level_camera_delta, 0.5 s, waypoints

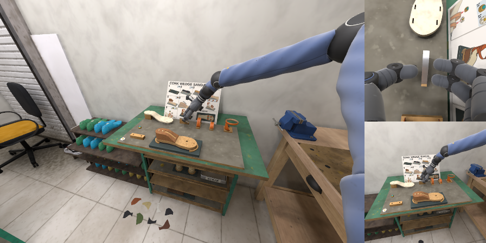R 16 416 767, -54 83 16, 27 0 96, 24, tips 0 -24 158, 15 23 160, -15 22 160. Base. Head -9 30. Camera 474, 0 50 87, 100 0 0

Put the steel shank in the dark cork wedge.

R500514500500500500499t500500500i500500500m500500500 B500500500 E501501
